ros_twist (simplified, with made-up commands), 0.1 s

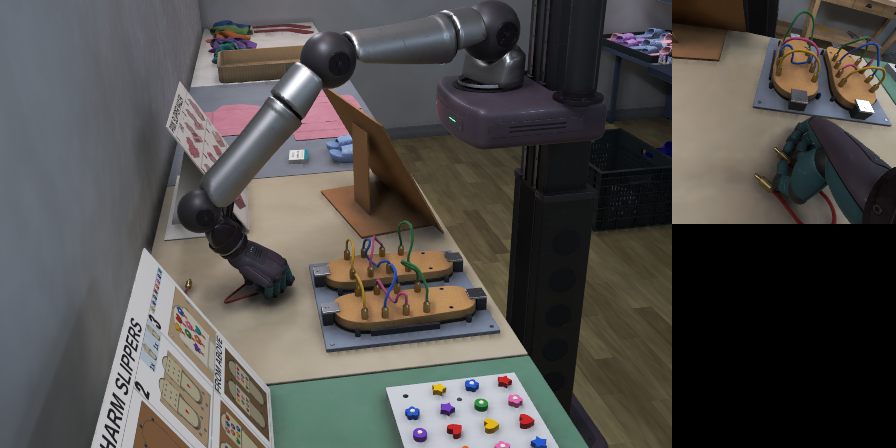R 539 139 -2, 4 -40 -91, -94 29 -17, 4, tips 17 33 107, 18 60 107, 7 44 74, -10 40 66, -21 39 59. Base. Camera 538 1368 689, -10 -90 -42, -99 13 -4

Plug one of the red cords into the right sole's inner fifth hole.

twist: {linear: {x: 0.000, y: 0.000, z: 0.000}, angular: {x: 0.00, y: 0.00, z: 0.00}}
gripper: {position: 0.000}
thumb: {thumb_x: 0.000, thumb_y: 0.010, thumb_z: 0.000}
index: {index_x: 0.001, index_y: -0.014, index_z: 0.001}
middle: {middle_x: 0.000, middle_y: 0.000, middle_z: 0.000}
ring: {ring_x: 0.000, ring_y: 0.000, ring_z: 0.000}
little: {little_x: 0.000, little_y: 0.000, little_z: 0.000}
cmd_vel: {linear: {x: 0.000, y: 0.000}, angular: {z: 0.00}}
